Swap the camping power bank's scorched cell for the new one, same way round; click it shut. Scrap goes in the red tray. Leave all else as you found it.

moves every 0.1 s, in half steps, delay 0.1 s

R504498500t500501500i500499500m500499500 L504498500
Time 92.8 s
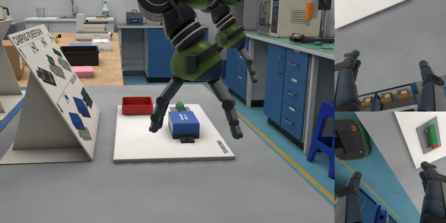C515 R546555565500600500405500532126t500425646i512574647m488574647e610469561 L511555433500600500595500468126t500575645i512426647m488426647e576470445

R492498494500492506500t500509500i500491500m500491500 L496496502500496506500
R472498483500480516500t500512500i500488500m500488500 L484496506498490512500
R465496463497458520500t500511500i500489500m500489500 L480496513495474520500
R474494439493432520500t500510499i500490499m500490499 L483496520495456524500
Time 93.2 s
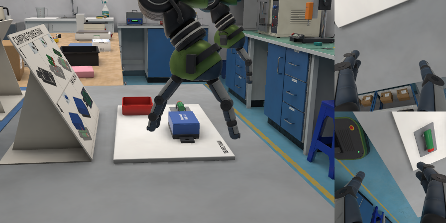C515 R543555564496600500404496526111t500435646i512563647m488563647e610469560 L510554434497600499596503471126t500575645i512426647m488426647e577470445

R490494422494410518500t500511500i500489500m500489500 L493496528495440526500
R504494412494396514500t500511500i500489500m500489500 L505494532497432526500
R508492408494388514500t500503500i500498500m500498500 L521494535499426524500
R506492408494384514500t500511500i500492500m500492500 L537494537501422520500
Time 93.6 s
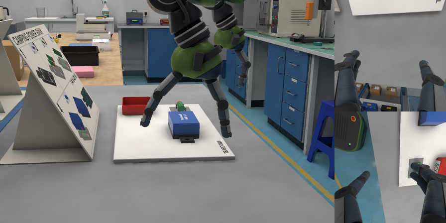C515 R541554551488599492403487479086t500448646i512551647m488551647e613471554 L508554438484598493599516502126t500575645i512426647m488426647e582474446

R504492408496378516500t500501500i500500499m500500499 L553494539504420514500
R504492408498372518500t500510500i500492500m500492500 L569494542506422508500
R508492408500366518500t500500499i500499500m500499500 L581492542506422504500
R514492408502362516500 L587492540508422502500
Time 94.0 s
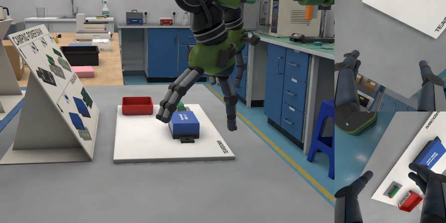C515 R541553536489598481439478424075t500454646i512547647m488547647e619475547 L515554443480597487587524543126t500575645i512426647m488426647e595481447

R522492411506360514500t500497500 L589492540508420502500
R528492411510360514500 L587494540510418502500
R534492413512362514500 L587494542510416502500
R538492415516364514500 L589494542512416502500
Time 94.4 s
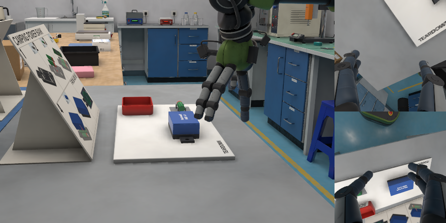C515 R544552521497598478510478403078t500452646i512547647m488547647e628479542 L529553450486598483560522577126t500575645i512426647m488426647e611486449

R544492417518368512500 L593492542514416500500
R546492419520372513500 L597492541514418498500
R550492423520378513500 L597492541514422496500
R550492427520388515500 L595492537514426494500
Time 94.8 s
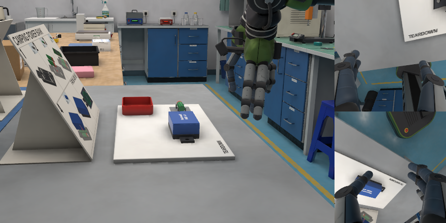C515 R551551508504599488574489433078t500452646i512547647m488547647e638483540 L543552456493599485519516597126t500575645i512426647m488426647e628489449

R546494439518408512500 L581494532514440492500
R535496457514432510500 L561494524510456494500
R521496473508458506500 L540496515506472496500
hold
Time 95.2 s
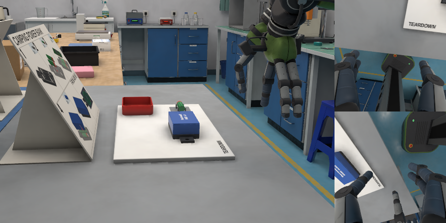C515 R557550499500600499597499476078t500452646i512547647m488547647e646485541 L556551461500600490488510599126t500575645i512426647m488426647e643488449

R504498494
hold
hold
hold
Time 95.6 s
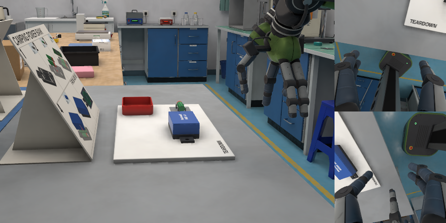C515 R557550498500600500598500482078t500452646i512547647m488547647e648486541 L557551461501600491483509598126t500575645i512426647m488426647e646488449

hold
R504498502
R506498504 L504498502
hold
hold
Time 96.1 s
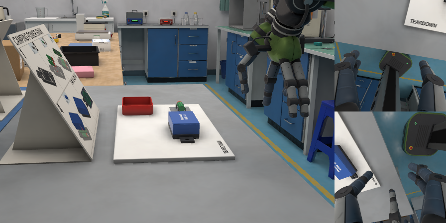C515 R558550498500600500598500482078t500452646i512547647m488547647e648486541 L557551461501600491483509598126t500575645i512426647m488426647e646488449

L504498500
hold
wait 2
B501500501
B507497505
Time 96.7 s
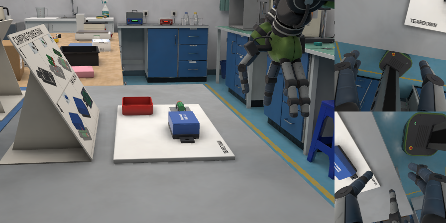C515 R558550498500600500598500482078t500452646i512547647m488547647e648486541 L558551461501600491483509598126t500575645i512426647m488426647e646488449

B517492511
B528486519
B538482526
B546478531
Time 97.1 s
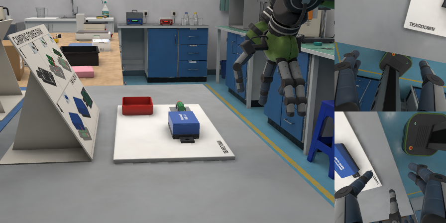C515 R554549499499600500599501485078t500452646i512547647m488547647e641486546 L554550462501600491480509598126t500575645i512426647m488426647e642488454

B552476535
B555475537
B555475538
B552476536
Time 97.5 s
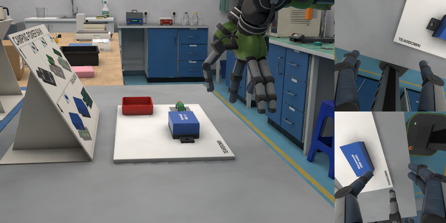C515 R535550504500600500600500495078t500452646i512547647m488547647e618486559 L539551468503600491470509595126t500575645i512426647m488426647e629488467

B548478533
B541481528
B532485522
B522490515
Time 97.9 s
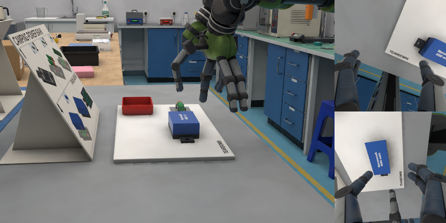C515 R517550506500600500600500505078t500452646i512547647m488547647e595486569 L525551470504600491461509592126t500575645i512426647m488426647e615488479

B511495508
hold
hold
hold
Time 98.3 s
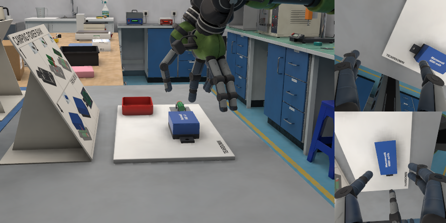C515 R512550506500600500600500508078t500452646i512547647m488547647e589486571 L521551471504600492458509590126t500575645i512426647m488426647e611488482

hold
hold
hold
hold
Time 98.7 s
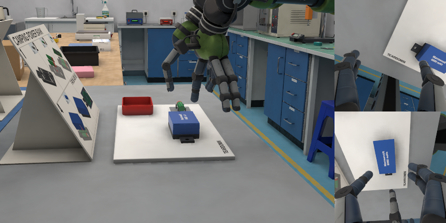C515 R513550506500600500600500508078t500452646i512547647m488547647e588486571 L522551470504600492458509590126t500575645i512426647m488426647e610488482

hold
hold
hold
hold
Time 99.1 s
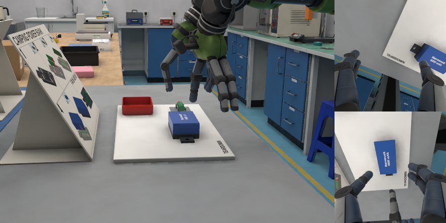C515 R513550506500600500600500508078t500452646i512547647m488547647e588486571 L522551470504600492458509590126t500575645i512426647m488426647e610488482

hold
hold
R502506502e500506500 L502506502e500506500
R504520502e500522500 L504520502e500522500
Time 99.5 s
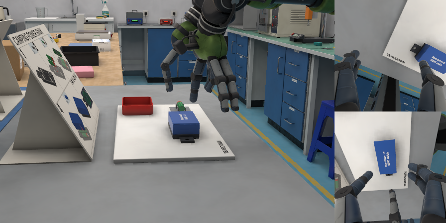C515 R513550506500600500600500508078t500452646i512547647m488547647e588486571 L522551470504600492458509590126t500575645i512426647m488426647e610488482

R504538502e500538500 L504538502e500538500
R502550502e500550500 L502550500e500550500
R502552500e500554500 L502552500e498556500
R500542500e500546500 L500542500e500548500
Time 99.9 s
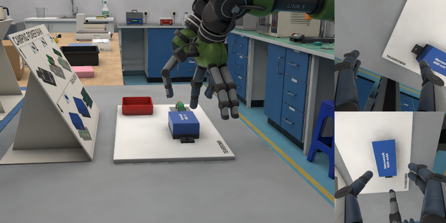C515 R513555506500600500600500508078t500452646i512547647m488547647e588490571 L522556470504600492458509590126t500575645i512426647m488426647e610493482

L502524502
R502510502
hold
hold
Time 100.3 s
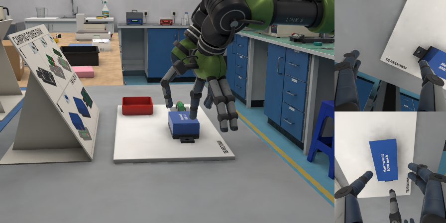C515 R513560506500600500600500508078t500452646i512547647m488547647e588496571 L522561470504600492458509590126t500575645i512426647m488426647e610498482

hold
hold
L494512506
L490524510
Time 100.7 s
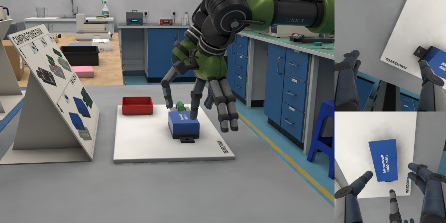C515 R513560506500600500600500508078t500452646i512547647m488547647e588496571 L522561470504600492458509590126t500575645i512426647m488426647e610498482

L486540516
R502500500 L486548518
R496510490 L490550516
R490522482 L494544512
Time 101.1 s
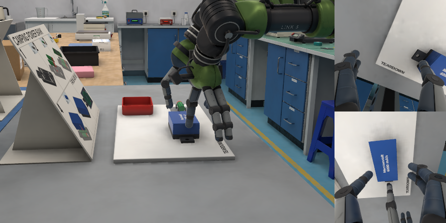C515 R513561506500600500600500508078t500452646i512547647m488547647e588496571 L519568472504600492458509590126t500575645i512426647m488426647e608499481

R487540476 L498538506
R489550478 L500534502
R492554484 L502532502
R496548492t500504500i500496500m500496500 L502532502
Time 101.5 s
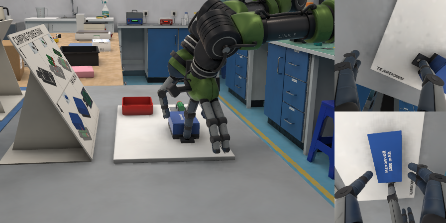C515 R511567502500600500600500508078t500452646i512547647m488547647e585495567 L519574473504600492458509590126t500575645i512426647m488426647e607499481

R500534498t500505500i500495500m500495500 L504528502
hold
R498508502t500505500i500495500m500495500
Rt500505500i500495500m500495500
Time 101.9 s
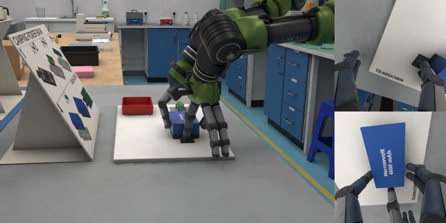C515 R511572501500600500600500508069t500456646i512543647m488543647e583494565 L519575473501600496458504591126t500576645i512426647m488426647e606499481

Rt500499500i500495500m500495500 L504520502t500499501
Rt500499500i500495500m500495500
Ri500495500m500495500 Lt500498501
Ri500495500m500495500
Ri500499500m500499500
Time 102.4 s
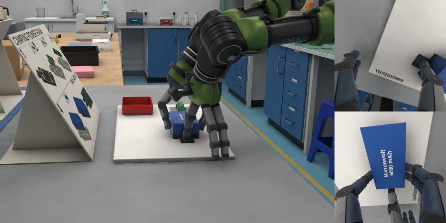C515 R511572502500600500600500508063t500457646i512536647m488536647e583494565 L519575473500600497459503591126t500576645i512426647m488426647e606499481

Rt500510499i500493499m500493499
R498498502t500520496i500486497m500486497
R498492502t500527494i500480495m500480495
R498482502
R498472502t500526494i500478495m500478495
R500468504 Lt500497501
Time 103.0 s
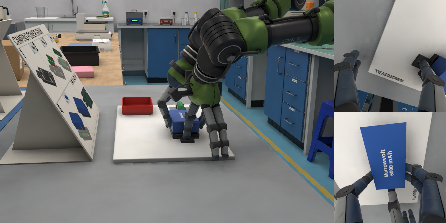C515 R510571501500600500600500508058t500460645i512535646m488535646e584494565 L518575473500600497459503591126t500576645i512426647m488426647e606499481

R500464504
R500464504
R500474504 Lt500497502
hold
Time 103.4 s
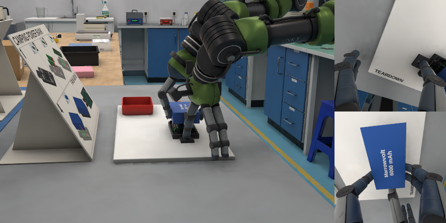C515 R511565502500600500600501508058t500460645i512535646m488535646e585495567 L518575473500600497458503591126t500576645i512426647m488426647e606499481

hold
R498498502
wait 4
R496502502
R494502500
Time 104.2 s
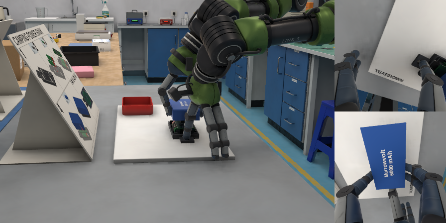C515 R511564502500600500600500508058t500460645i512535646m488535646e585495567 L518575473500600497459503591126t500576646i512426647m488426647e606499481

Lt500496501
hold
hold
R498500502
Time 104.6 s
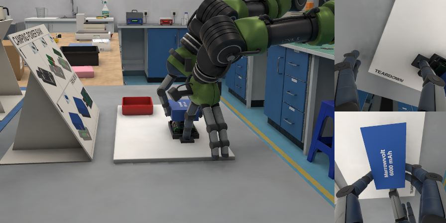C515 R510564502500600500600500508058t500460645i512535646m488535646e584495567 L518575473500600497459503591126t500575645i512426647m488426647e606499481

Lt500496502
hold
R490500510
R473500521
R451500541
R430500558 Lt500496503
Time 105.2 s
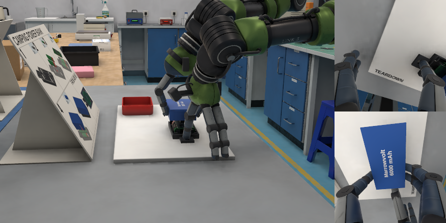C515 R508564504500600500600500508058t500460645i512535646m488535646e584494567 L518575473500600497458503591126t500576645i512426647m488426647e606499481

R414502570
R404502577
R402510577
R408520576 Lt500496501
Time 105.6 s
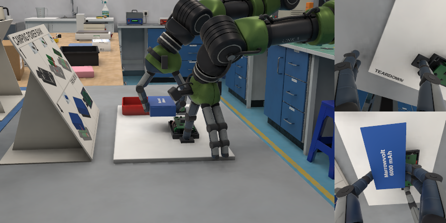C515 R495565514500600500600500508058t500460645i512535646m488535646e579494568 L518575473500600497458503591126t500575646i512426647m488426647e606499481

R428536560502500500500
R457550537
R480554517
R494546508t500525495i500479495m500479495
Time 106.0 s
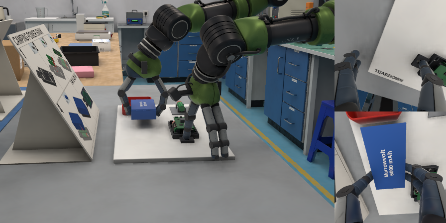C515 R484571523500600500600500508058t500460645i512535646m488535646e572491568 L518575473500600497459503591126t500575646i512426647m488426647e606499481

R498530502t500512499i500490499m500490499
R500516502t500499500i500500501m500500501
Rt500498500i500502500m500502500 Lt500496501
R500504502t500497500i500502500m500502500
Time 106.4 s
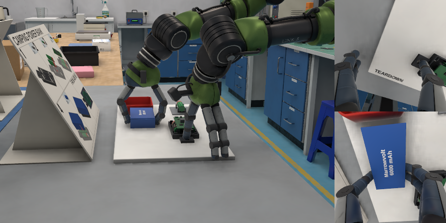C515 R484575523500600501600500508061t500458645i512536647m488536647e570490567 L518575473500600497459503591126t500575646i512426647m488426647e606499481

Rt500497500i500503500m500503500
Rt500495500i500507500m500507500
Rt500497500 Lt500496502
Rt500500501
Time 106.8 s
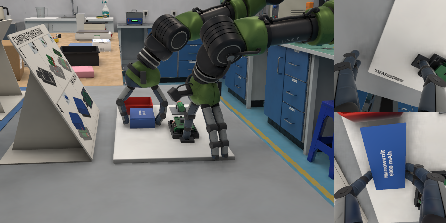C515 R484576523500600501600500508070t500454645i512541647m488541647e570490567 L518575473500600497459503591126t500575645i512426647m488426647e606499481

hold
hold
Rt500501500
Lt500496503
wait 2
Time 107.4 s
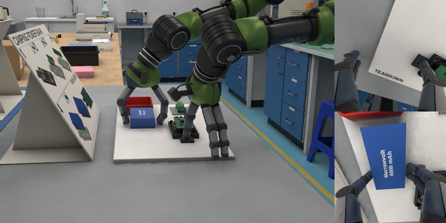C515 R484576523500600501600500508071t500455646i512544647m488544647e570490567 L518575473500600497459503591126t500575645i512426647m488426647e606499481

R500496500
R498480500
R500456500
R508432496 Lt500496501
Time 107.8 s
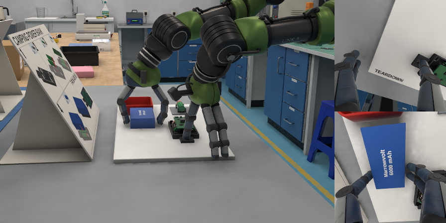C515 R484575523500600501600500508071t500455646i512544647m488544647e570490567 L518575473500600497459503591126t500575646i512426647m488426647e606499481

R522418487t500504500i500496500m500496500
R553434469t500512500i500488500m500488500
R581462452 Lt500496501
R602486443t500512500i500488500m500488500
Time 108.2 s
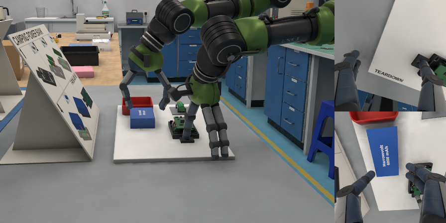C515 R487564521500600500600500508063t500459646i512540647m488540647e575493569 L518575473500600497459503591126t500575646i512426647m488426647e606499481

R606496439t500508500i500492500m500492500
R595502447t500507498i500494499m500494499
R577508456498498498500t500503500i500496500m500497500
R551518471t500505499i500496499m500496499 Lt500495502
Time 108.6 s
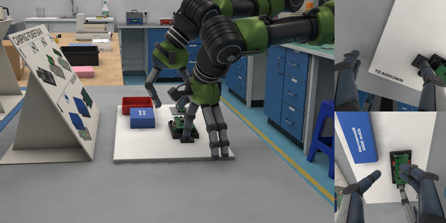C515 R503562512500600501600500508039t500472645i512528647m488528647e584495570 L518575473500600497458503591126t500576645i512426647m488426647e606499481

R530526485t500513496i500490497m500490497
Rt500502500i500498500m500498500
R504512498t500508498i500492499m500493499
R500506500500500500500t500495503i500502502m500502502
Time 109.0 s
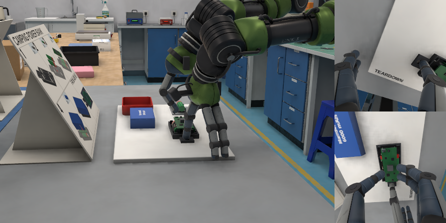C515 R510565508500600500600500509023t500481643i512521645m488521645e586496571 L518575473500600497458503591126t500575645i512426647m488426647e606499481

Rt500496502i500502501 Lt500495503
Rm500503501
hold
R498502500
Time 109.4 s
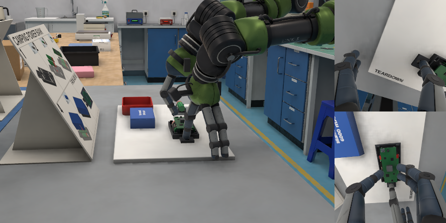C515 R510566508500600500600500509029t500477646i512522647m488523647e586496570 L518575473500600497458503591126t500575645i512426647m488426647e606499481

R498512502t500499500
R498524502
R498530502
R498528502t500505500i500496500m500496500
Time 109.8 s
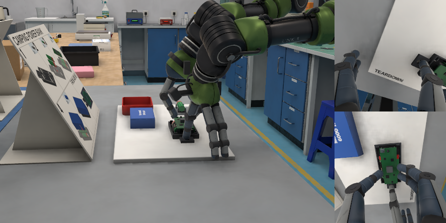C515 R510568508500600500600500509031t500475646i512523647m488523647e586496570 L518575473500600497458503591126t500575646i512426647m488426647e606499481

R498520502t500506500i500495500m500495500
R498512500t500506500i500495500m500495500
Rt500506500i500495500m500495500
Rt500506500i500499500m500495500
